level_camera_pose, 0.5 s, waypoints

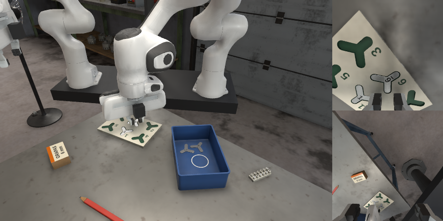R -422 214 570, 5 100 -3, -23 4 97, 80. L -97 434 574, 0 100 0, 91 0 42, 17. Camera 1316, 0 57 82, 100 0 0
R394554392505600497477504597080 L476609394500600500591500542017

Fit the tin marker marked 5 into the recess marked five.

R394554392504600497477504597080 L476602394500600499591500542017
